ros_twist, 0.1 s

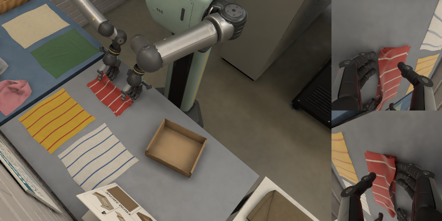R 354 -221 33, 50 -2 -86, -86 6 -51, 50, tips 0 -34 145, 23 32 146, 0 33 147, -23 33 147. L 367 -46 34, 50 -2 -86, 86 -5 50, 50, tips 0 35 145, 23 -33 147, 0 -33 147, -23 -33 147. Base. Camera 903 499 1202, -44 -26 -86, -62 78 8

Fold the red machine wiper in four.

right_twist: {linear: {x: -0.045, y: 0.000, z: 0.020}, angular: {x: 0.00, y: 0.00, z: 0.00}}
right_gripper: {position: 0.050}
right_thumb: {thumb_x: 0.000, thumb_y: 0.000, thumb_z: 0.000}
right_index: {index_x: 0.000, index_y: 0.000, index_z: 0.000}
right_middle: {middle_x: 0.000, middle_y: 0.000, middle_z: 0.000}
right_ring: {ring_x: 0.000, ring_y: 0.000, ring_z: 0.000}
left_twist: {linear: {x: -0.040, y: 0.001, z: 0.017}, angular: {x: 0.00, y: 0.00, z: 0.00}}
left_gripper: {position: 0.051}
left_thumb: {thumb_x: 0.000, thumb_y: 0.000, thumb_z: 0.000}
left_index: {index_x: 0.000, index_y: 0.000, index_z: 0.000}
left_middle: {middle_x: 0.000, middle_y: 0.000, middle_z: 0.000}
left_ring: {ring_x: 0.000, ring_y: 0.000, ring_z: 0.000}
cmd_vel: {linear: {x: 0.000, y: 0.000}, angular: {z: 0.00}}
